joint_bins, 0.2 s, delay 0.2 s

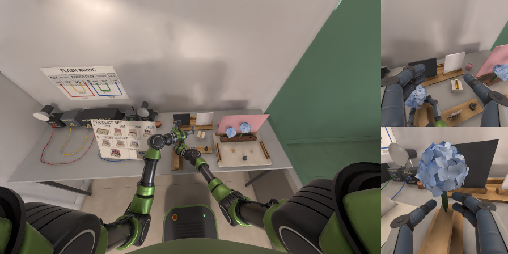R joints -25 5 68 99 -30 -8, 624 68 857, 94 25 -22, 26 -97 1, 29, tips 0 -24 145, 12 22 147, -12 22 147. L joints -13 -2 116 56 -67 51, 586 -6 1051, 84 -37 -39, -41 -91 -3, 74, tips 0 46 146, 12 -45 147, -12 -45 147. Torso joints 672. Base. Camera 107 -4 1669, 60 -4 -80, -6 -100 0

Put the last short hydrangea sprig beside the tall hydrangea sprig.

128 128 128 128 128 128 58 128 128 128 128 128 128 128 128 128 128 128 128 128 128 128 150 128 128 128 128 128 128 128 128 128 128 128 128 128
